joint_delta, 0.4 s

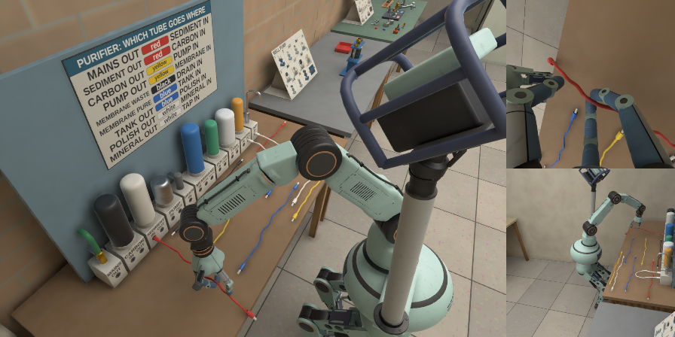R joints -41 33 86 3 61 46, 354 370 880, -21 3 -98, 97 -13 -21, 30, tips 0 -52 146, 7 4 146, -7 4 146. Torso joints 204. Base. Camera 31 704 1766, 37 -63 -68, -86 -51 0

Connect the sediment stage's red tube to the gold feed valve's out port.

R502537514641589432497t500500500i498499499m502499499 B500500500
